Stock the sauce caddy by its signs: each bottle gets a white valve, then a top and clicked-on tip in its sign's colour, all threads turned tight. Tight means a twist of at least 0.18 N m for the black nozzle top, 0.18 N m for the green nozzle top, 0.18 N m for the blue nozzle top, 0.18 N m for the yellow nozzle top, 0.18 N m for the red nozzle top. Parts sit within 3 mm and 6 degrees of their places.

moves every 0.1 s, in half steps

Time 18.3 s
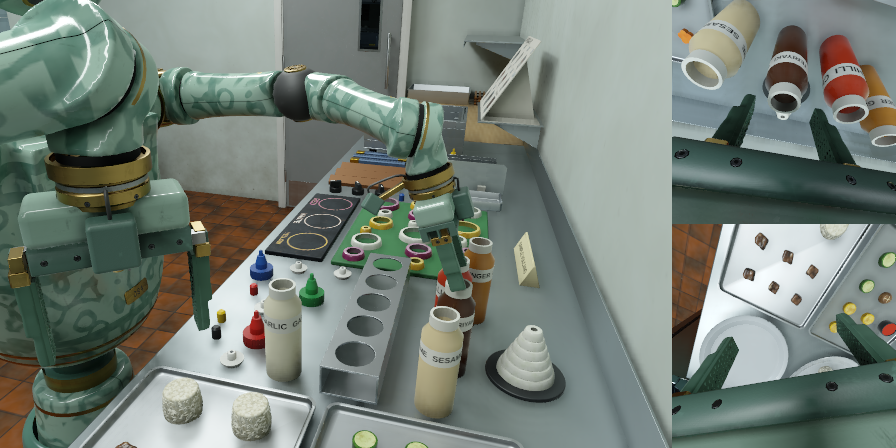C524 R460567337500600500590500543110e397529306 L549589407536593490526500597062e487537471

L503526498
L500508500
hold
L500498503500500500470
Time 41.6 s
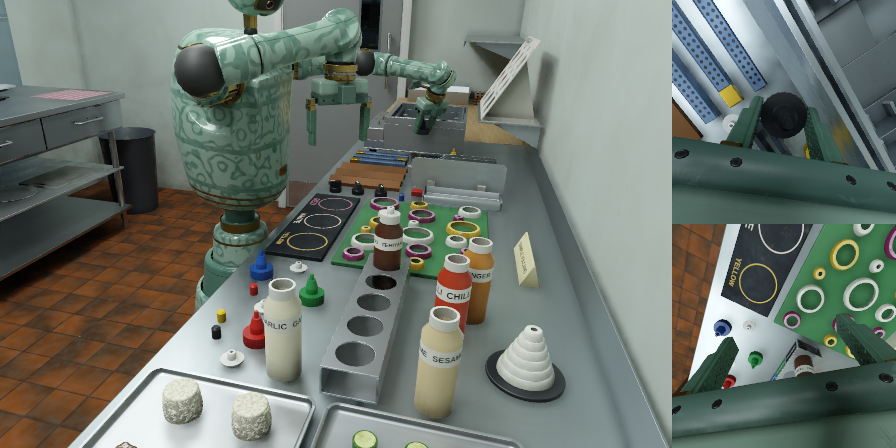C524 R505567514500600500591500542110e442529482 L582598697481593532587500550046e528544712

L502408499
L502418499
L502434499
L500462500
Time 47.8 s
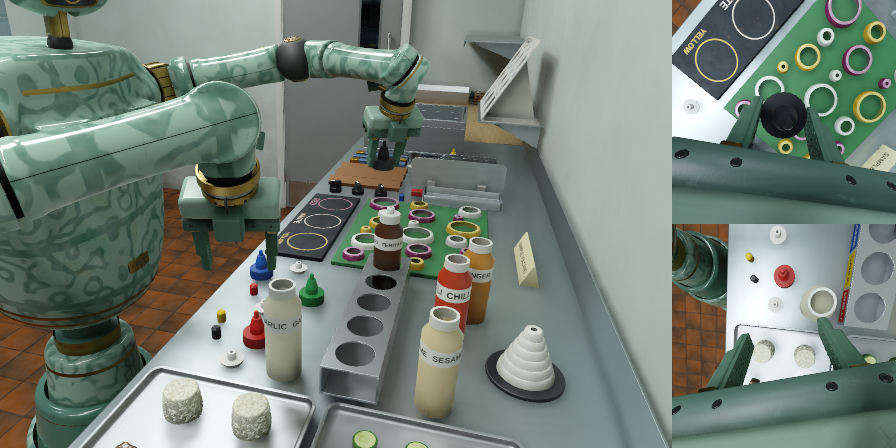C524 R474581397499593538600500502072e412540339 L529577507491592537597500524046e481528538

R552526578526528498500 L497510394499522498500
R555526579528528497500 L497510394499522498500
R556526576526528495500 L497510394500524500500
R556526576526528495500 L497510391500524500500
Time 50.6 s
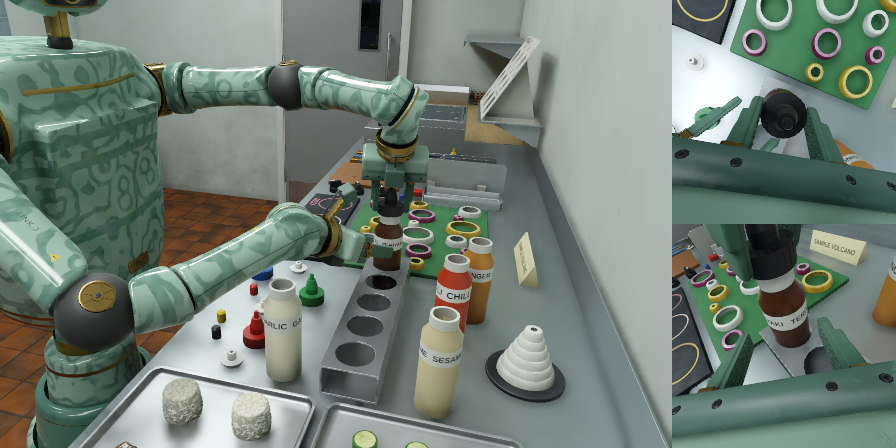C524 R522603460564541565571501430072e432587377 L530587469503593537600500491046e481537503

L500508500
hold
hold
hold
L498504501
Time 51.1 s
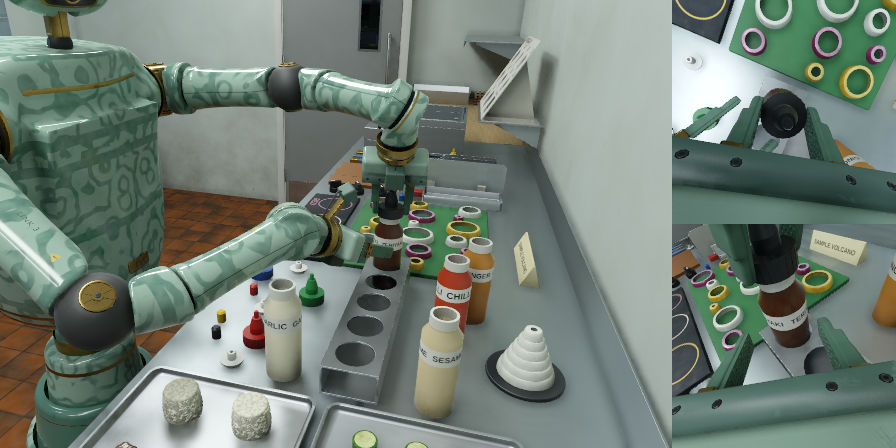C524 R522603460564541565571501430072e432587377 L530588469503593537600500491046e481538503

L498508501
hold
L499500498500500500516
hold
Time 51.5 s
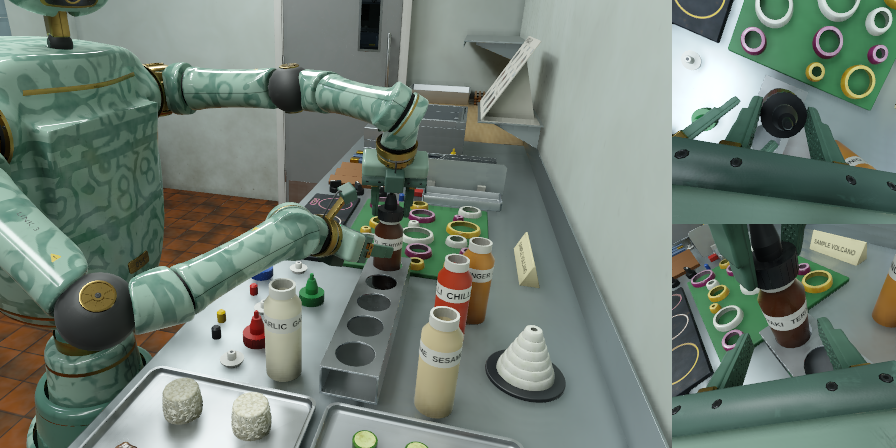C524 R522603460564541565571500430072e432587377 L530589469503593537600500491061e481538503

hold
hold
L498496501
L498476501
L498454501497498500500
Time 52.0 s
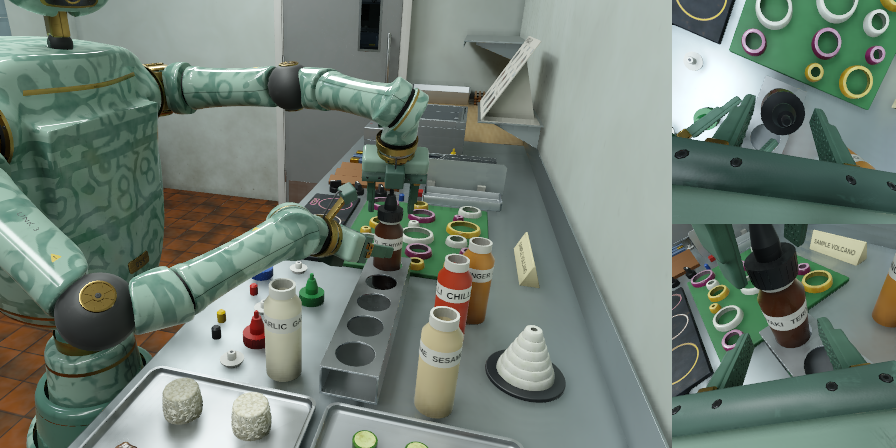C524 R522603460564541565571501430072e432587377 L530586469503593537600500491062e481537503

L497456500492488499500
L497470500486478501500
R498500501 L499484498480472500500
L499488498479470499503
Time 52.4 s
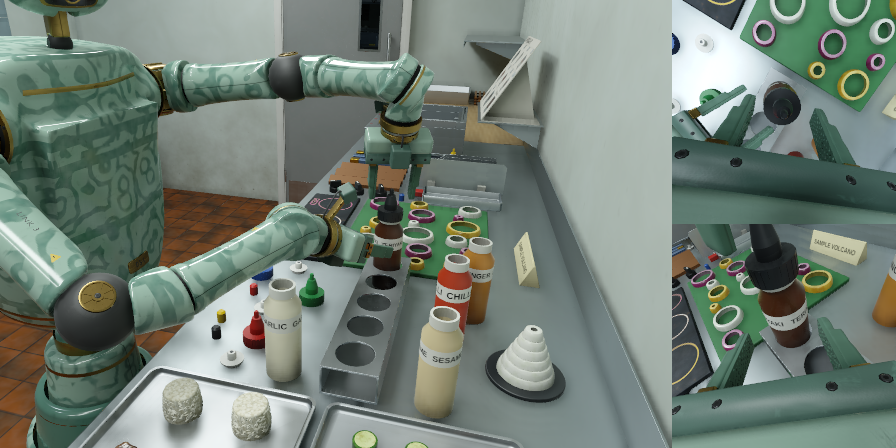C524 R522603460564541565571501430072e432587377 L530580469499596526600499507062e481533505

L497490500479470499500
L498490497478470497500
L499490496478470497500
L500490497479472496500
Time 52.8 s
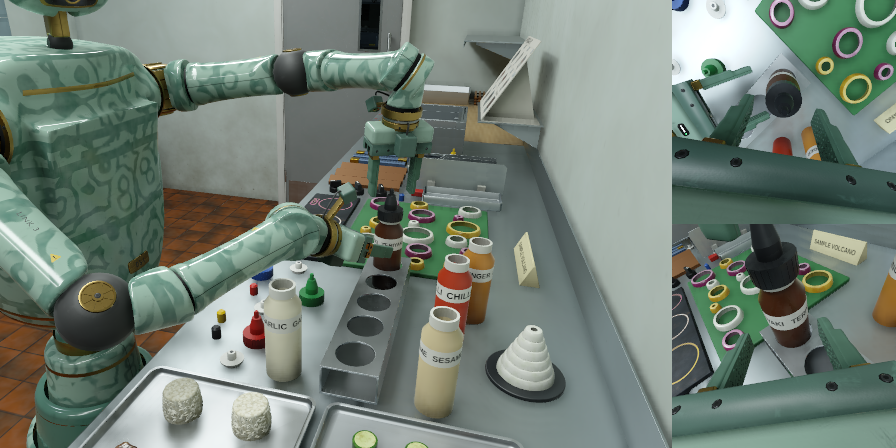C524 R522603460564541565571501430072e432587377 L530578468497599510596500529065e482532513

L502490499481472495500
L500490500482476493500
L500492500489486496500
hold
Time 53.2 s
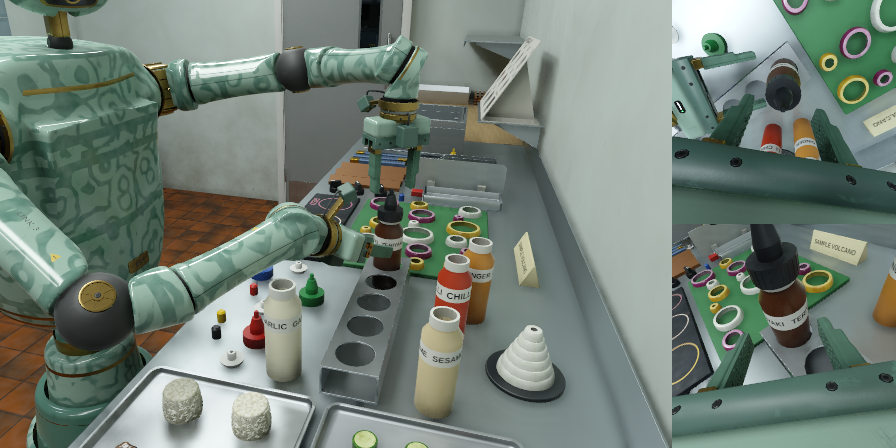C524 R522603460564541565571500430072e432587377 L530577468500600500591500542065e483531521

hold
L497500500500500500500
hold
hold
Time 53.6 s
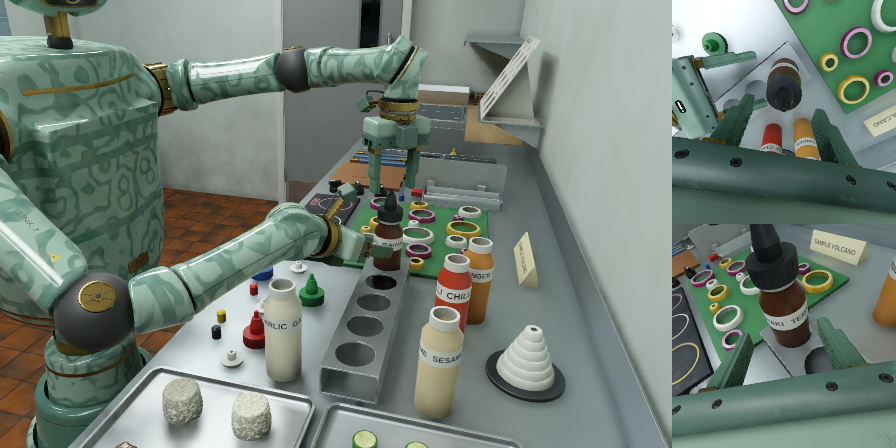C524 R522603460564541565571500430072e432587377 L530577468500600500591500542065e483531521

hold
hold
R516508511 L500518500
R530516520 L498536501
R536520528 L500546503
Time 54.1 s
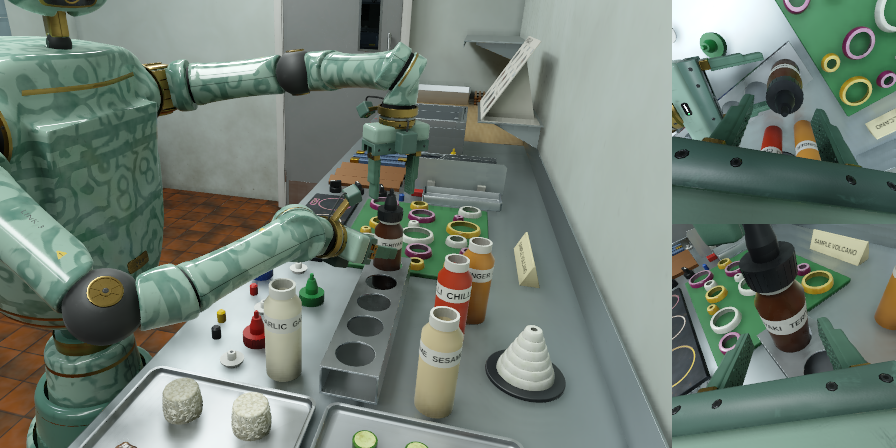C524 R525605462564541565571500430072e434586381 L530581468500600500591500542065e483533522

R532518528 L498542501
R527516529 L497538500
R524514525 L497532500
R514508515499502498500 L500520500
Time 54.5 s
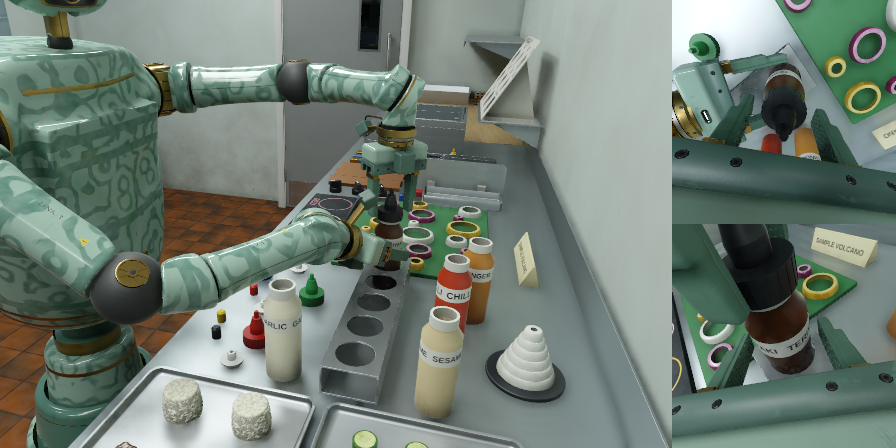C524 R532608468564541565571501430072e438585389 L530589468500600500591500542065e483538523

L500506500
hold
R499498498 L497496500500500500475
hold
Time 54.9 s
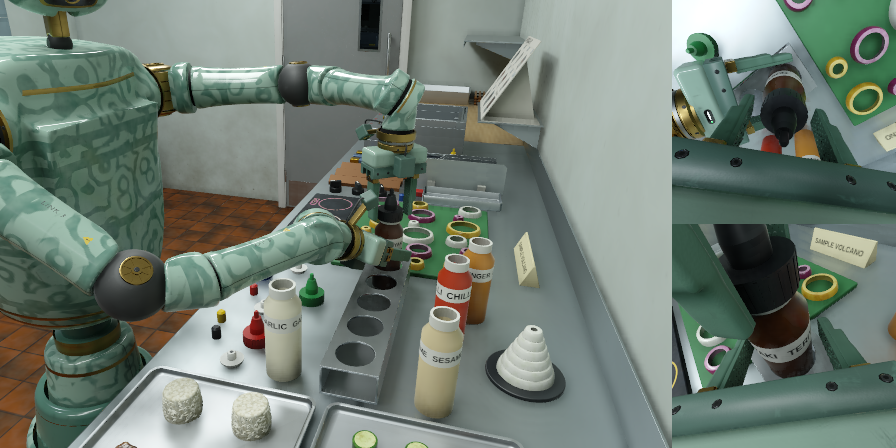C524 R532609468565541564571500429072e438585390 L530590468500600500591500542051e483539523

hold
hold
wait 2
R498498501500500500475 L500502500
L500502500500506500500
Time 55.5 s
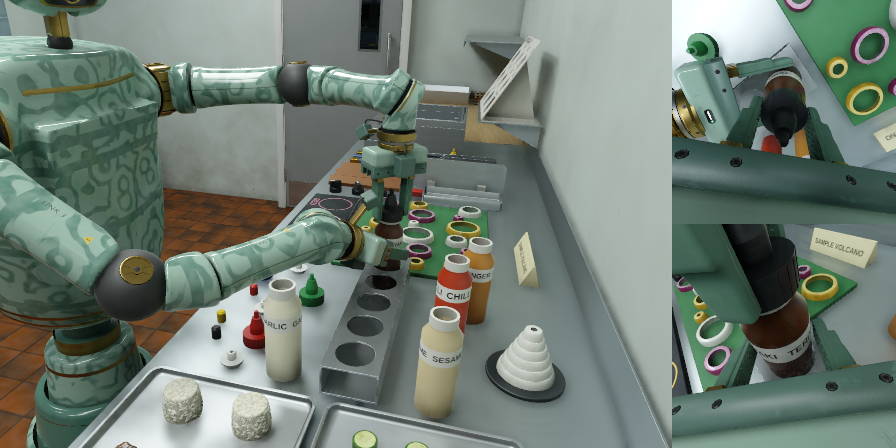C524 R532609468565541564570500429053e438585390 L530590468500600500591500542046e483539523

L500502500500542500500
R500500500 L500502500499582498500
L498504501499602498500
L498504501499604498500
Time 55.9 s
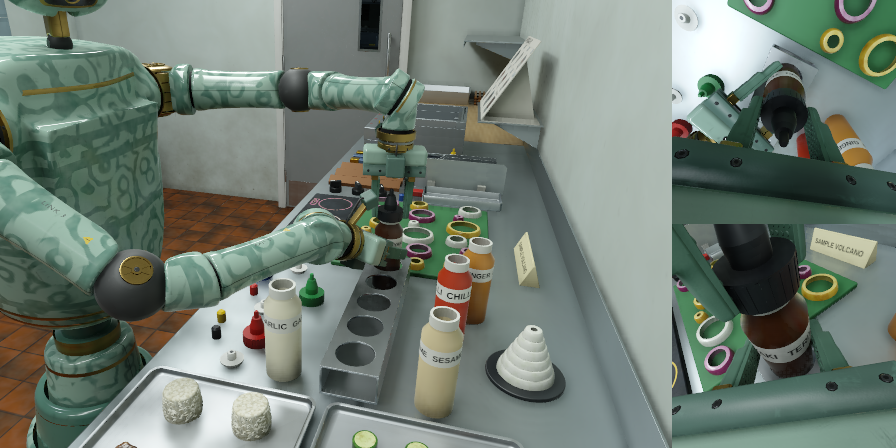C524 R532609468565541564571500429052e438585390 L530590468500600500599500485046e484542523

L500502500500606500500
L500502500500606500500
L500502500499606498500
L498502501499606498500
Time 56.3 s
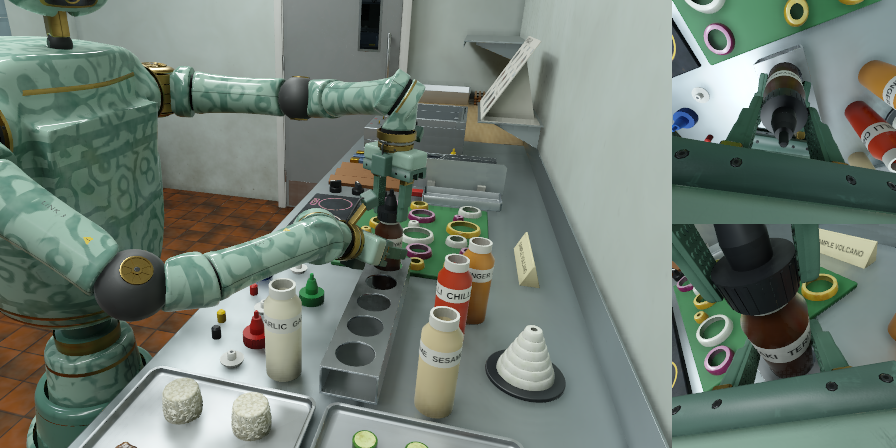C524 R532609468565541564571500429052e438585390 L530590468500600500561501421046e484546522

L500502500499606498500
L500502500499606498500
L500502500499606498500
L500502500497606500500
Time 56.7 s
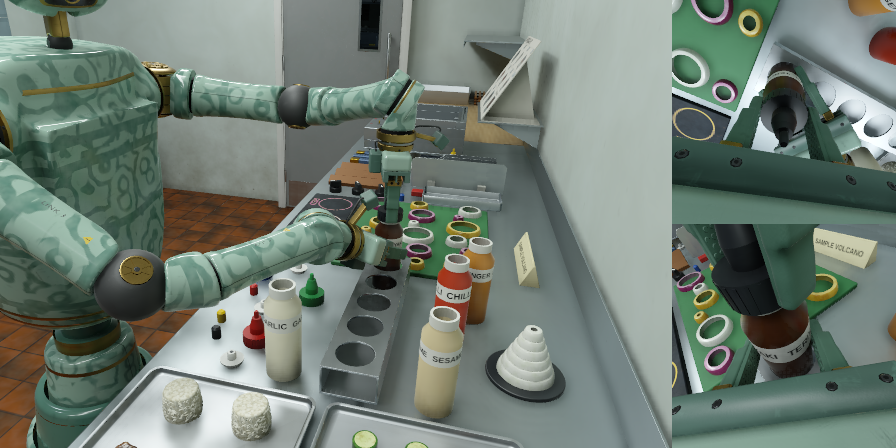C524 R532609468565541564571500429052e438585390 L530590468500600501488501401046e483550521

L500502500497604500500
L498502501497604500500
L498502501500606500500
L500502500500606500500
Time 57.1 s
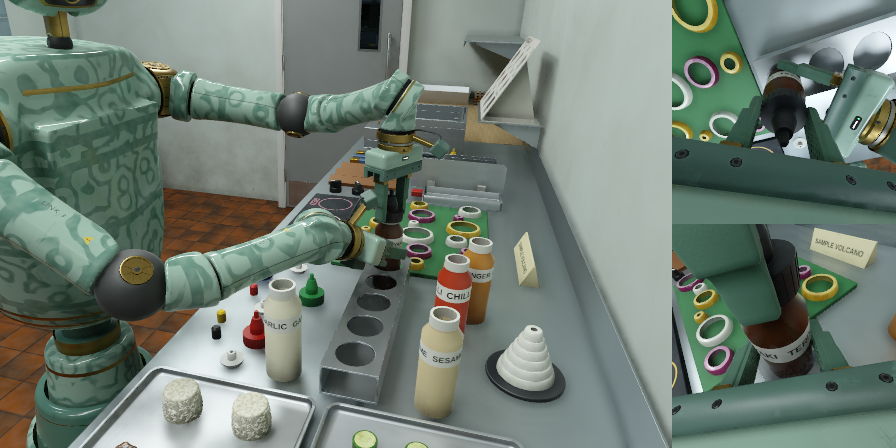C524 R532609468565541564570500429052e438585390 L530591468500600501423500437046e483554519

L500502500500604500500
L498502501498598501511
L498502501498564501500
hold
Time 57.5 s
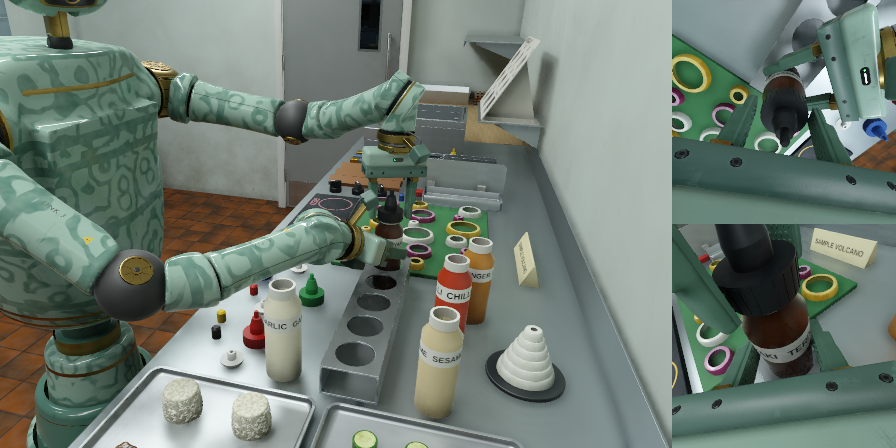C524 R532609468565541564571500429052e438585390 L530591468500600500401500488057e482558517

L499500498500504500500
L499500498500492500500
L500500500500456500500
L500498500500416500500
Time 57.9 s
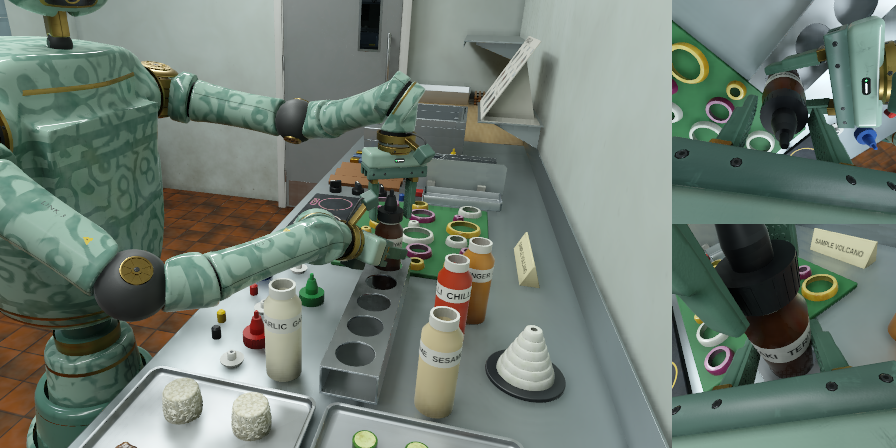C524 R532609468565541564571500429052e438585390 L530591468500600500405500468057e482557518

L498498501500396500500
L498498501500392500500
L500498500500392500500
L500498500501392502500
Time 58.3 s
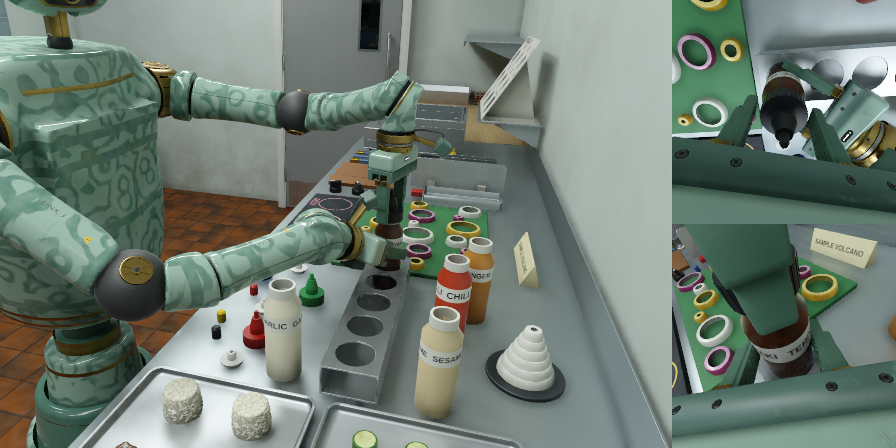C524 R532609468565541564571500429052e438585390 L530591468500600500456500410057e483553520

L500500500501390502500
L500500500500392500500
L498500501500394500500
L498498501500392500500
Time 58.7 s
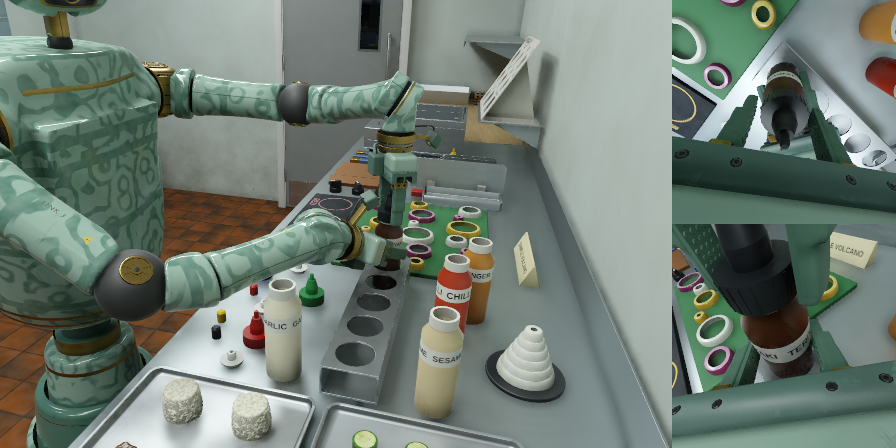C524 R532609468565541564571500429052e438585390 L530591468500600500533500406057e483549522

L500498500501390502500
L500498500501390502500
L500500500500392500500
L500498500500392500500
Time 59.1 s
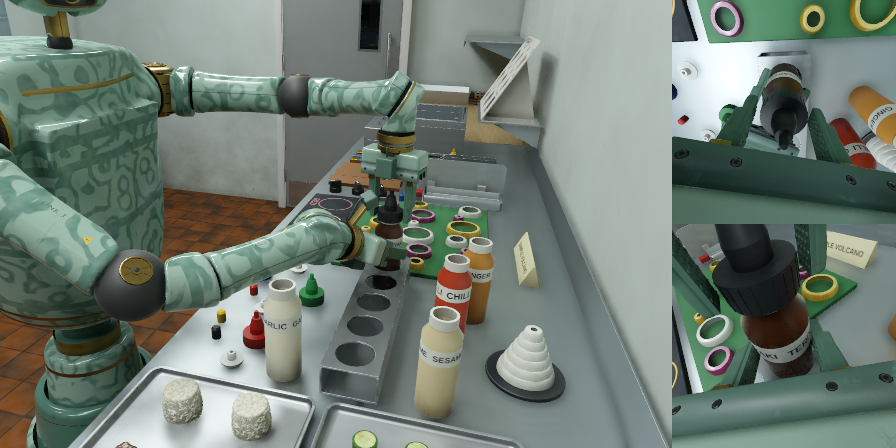C524 R532609468565541564571500429052e438585390 L530591468500600500591500458057e484545523

L498498501500392500500
L499498498500392500500
L497500500501394502500
L500500500501392502500
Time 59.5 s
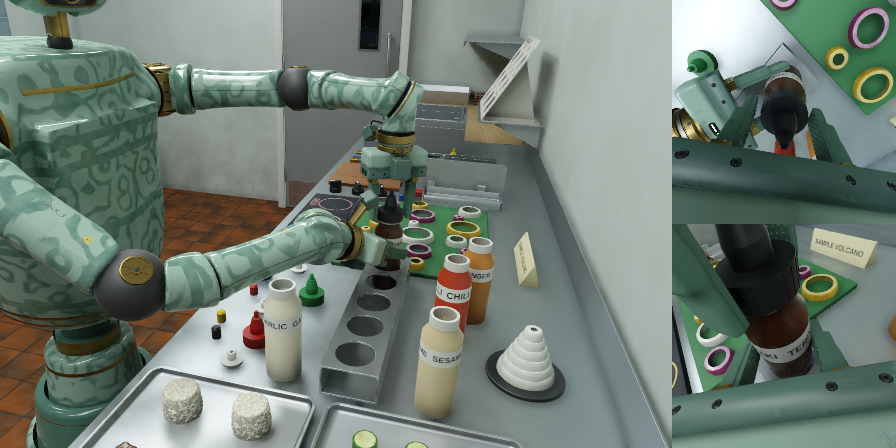C524 R532609468565541564571500429052e438585390 L530591468500600500594500535057e484541523

L500500500500392500500
L500498500500392500500
L498498501500392500500e499472498
L500498500500392500500
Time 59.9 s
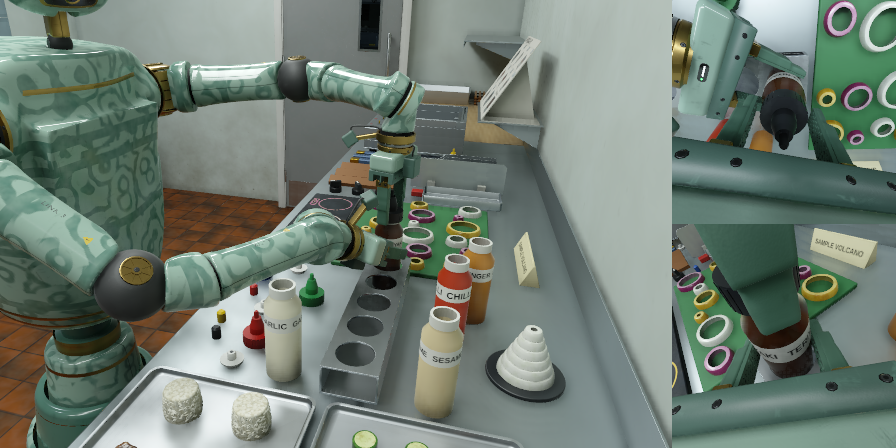C524 R532609468565541564571500429052e438585390 L530591468500600500541500591057e483536523

L500498500500392500500
L498500501500392500500
L498500501500394500500
L500498500500400500500
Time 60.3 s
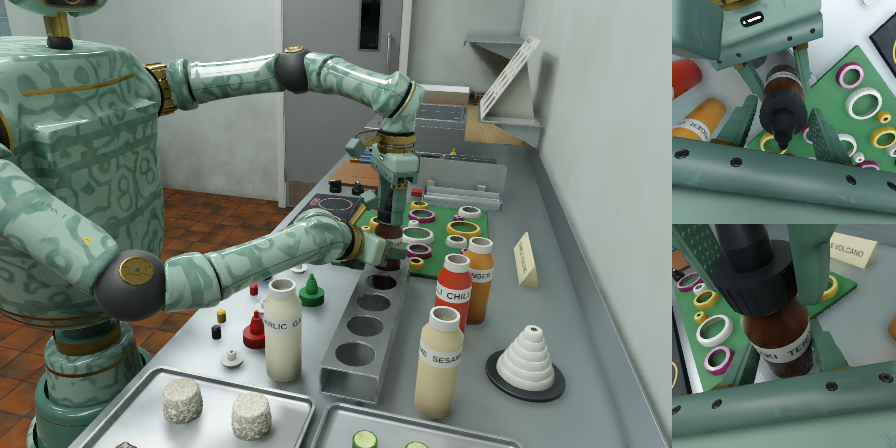C524 R532609468565541564571500429052e438585390 L530591468500600500465500594057e483532522

L500498500500436500500
hold
hold
L498500501500500500483
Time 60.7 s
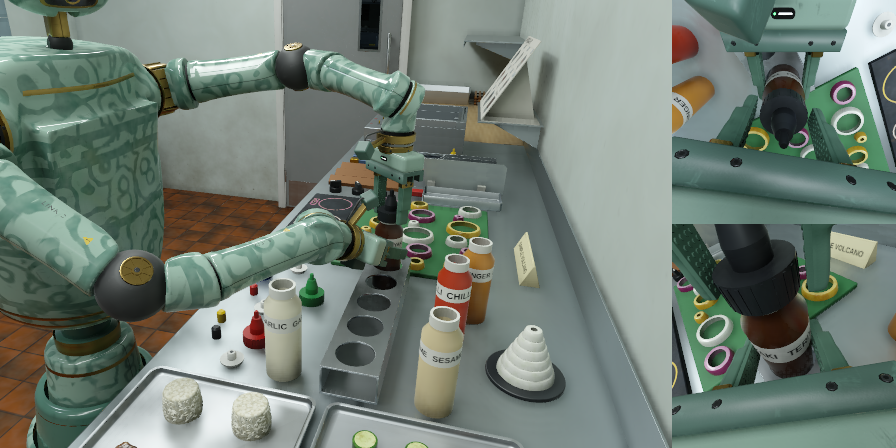C524 R532609468565541564571500429052e438585390 L530591468500600500447500585055e482530522

hold
hold
hold
L500500500500500500494
hold
hold
R500500500500500500500
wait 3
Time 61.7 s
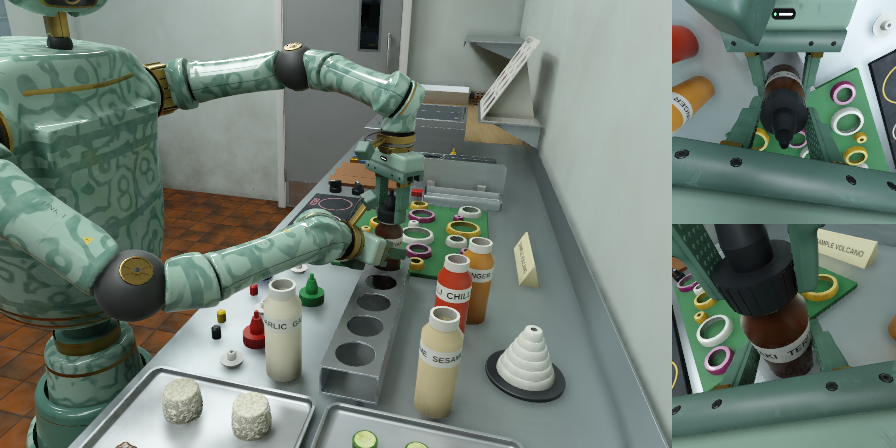C524 R532609468565541564571500429052e438585390 L530591468500600500447500585046e482530522

L500502500500544500500
L500502500500588500500e502516503
L498502501498608501500
L500502500498610501500
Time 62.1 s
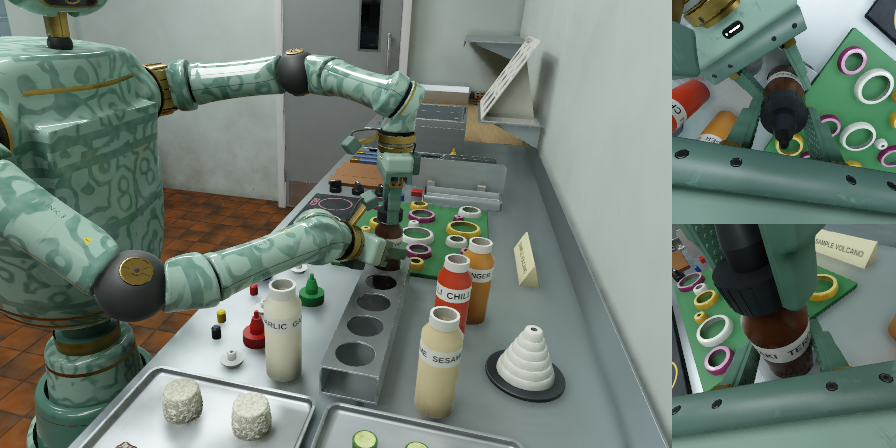C524 R532609468565540564571500429052e438586390 L530591468500600500505500600046e483533522

L500502500500608500500
L500502500499608498500
L498502501497610500500
L500502500498610501500
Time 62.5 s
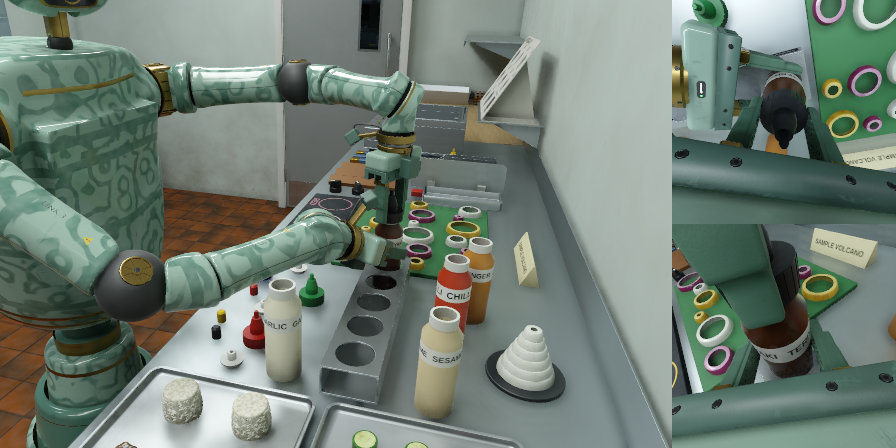C524 R532609468565541564571500429052e438585390 L530591468500600500574500567046e483538523

L500502500500610500500e500516500
L500502500500610500500
L498502501500610500500
L498502501500608500500
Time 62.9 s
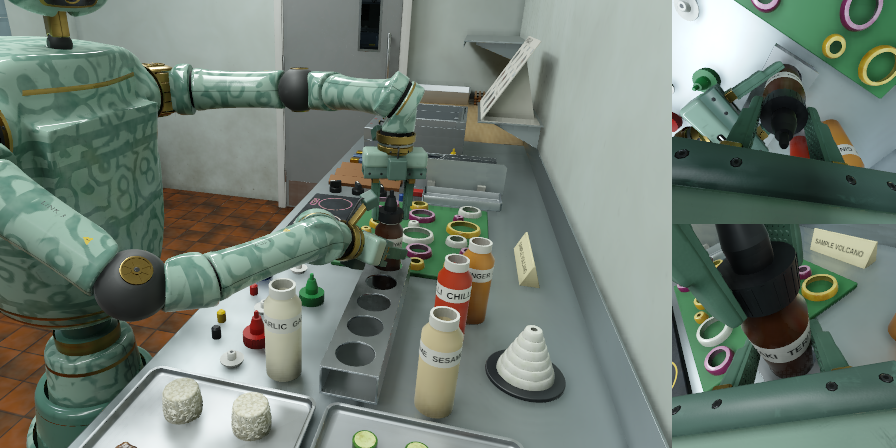C524 R532609468565540564571500429052e438585390 L530591468500600500600500494046e484542523

L500502500500610500500
L500502500500608500500
L498502501500608500500
L498502501498608501500
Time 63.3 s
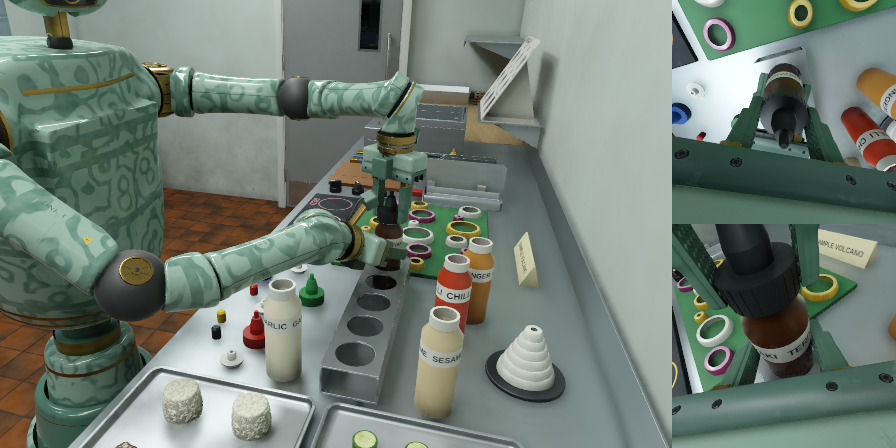C524 R532609468565540564571500429052e438585390 L530591468500600500566500425046e484546522

L500500500500610500500
L500500500500608500500
L500500503499610498500
L500500503499608498500
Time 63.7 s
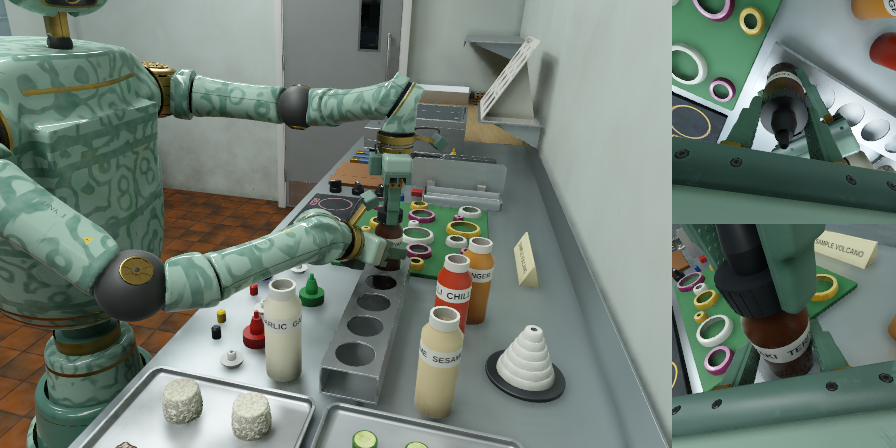C524 R532609468565541564571499429052e438585390 L530591468500600500493500400046e483551521

L500500500500608500500
L500502500500610500500
L500502500499608498500
L498500501499606498500
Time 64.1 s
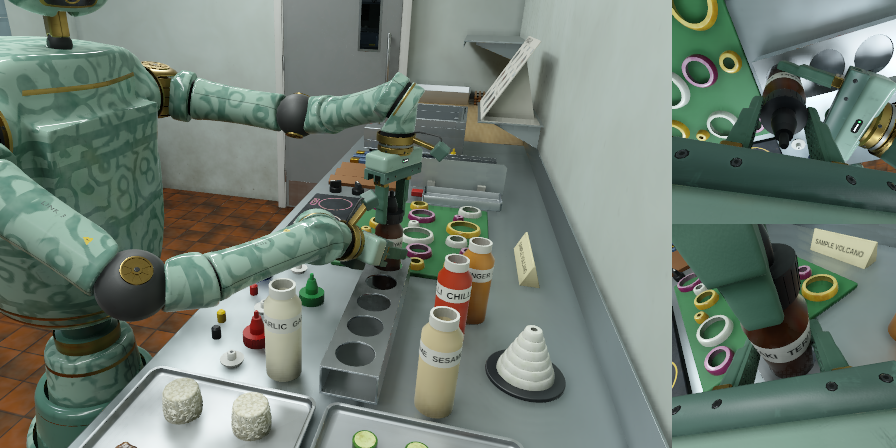C524 R532609468565540564571500429052e438585390 L530592468500600500424500435046e483555519

L498500501500608500500
L500502500500600500511
L498500501500566500500
L498500501
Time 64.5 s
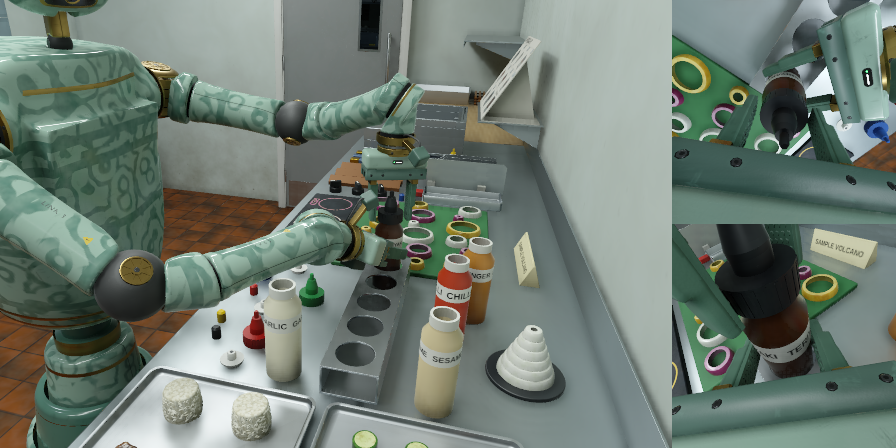C524 R532609468565540565571500429052e438585390 L530592468500600500401500488057e482558518

hold
L499500498500492500500
L499500498500456500500
L500498500500416500500
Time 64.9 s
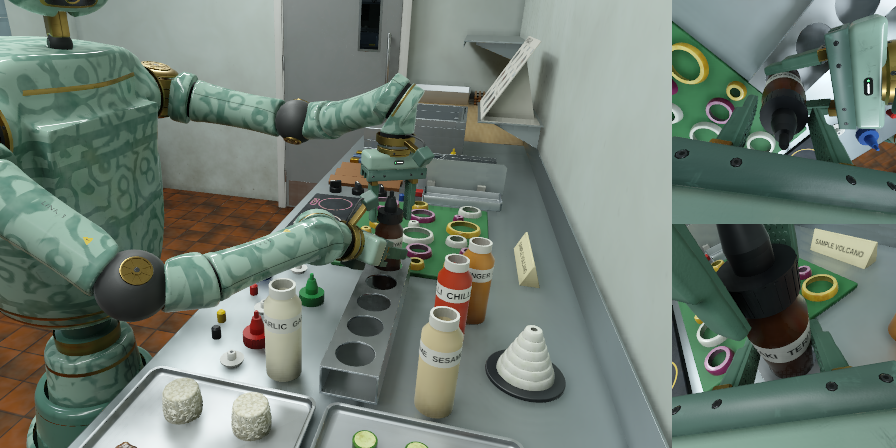C524 R532609468565540565571500429052e438585390 L530592468500600500405500468057e482558518

L500498500500394500500
L500498500500392500500
L500498500500392500500
L498500501498392501500
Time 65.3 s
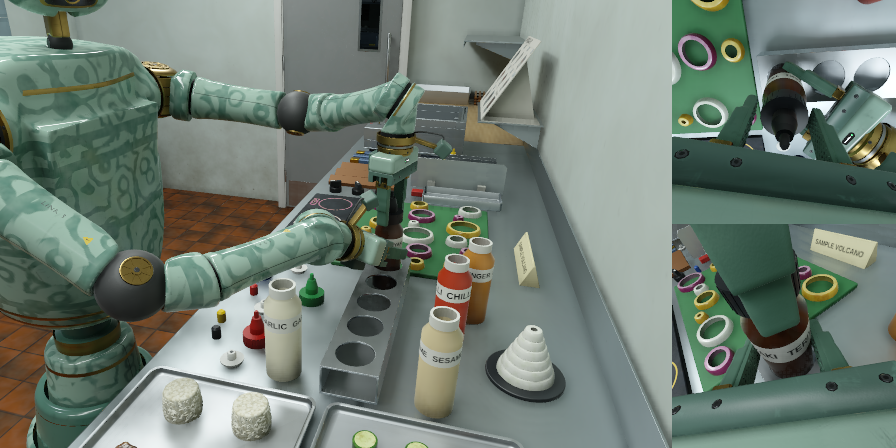C524 R532609468565540565571500429052e438585390 L530592468500600500457500410057e483554520

L498500501498392501500
L500498500500394500500
L499498498501392502500
L499500498501392502500
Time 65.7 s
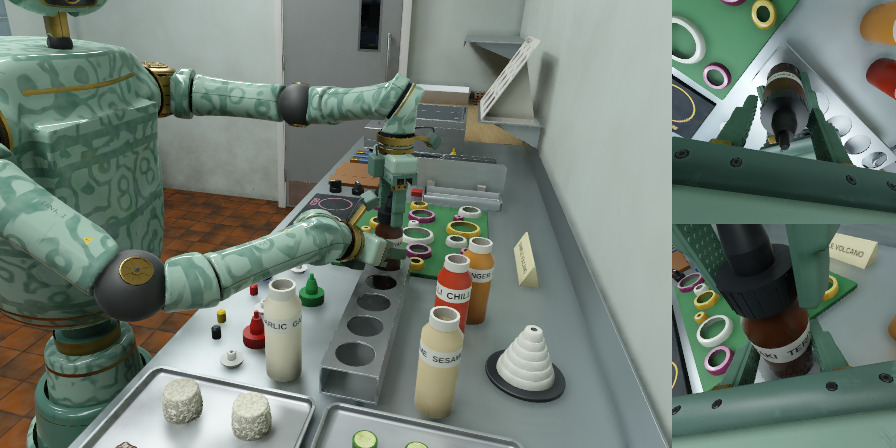C524 R532609468565540565571500429052e438585390 L530592468500600500533500406057e483550522

L500500500500392500500
L498498501500392500500
L498498501500394500500
L500498500500392500500
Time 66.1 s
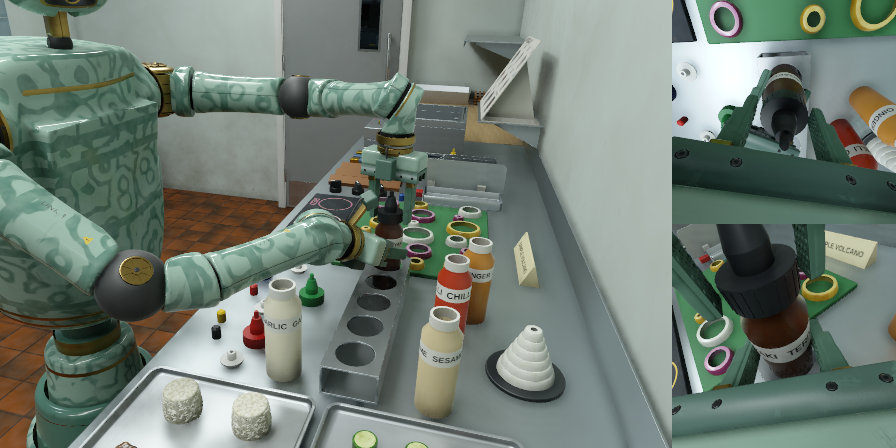C524 R532609468565540565571500429052e438585390 L530592468500600500591500458057e484546523

L500500500501392502500
L500498500501392502500
L499500498500392500500
L498498501500394500500
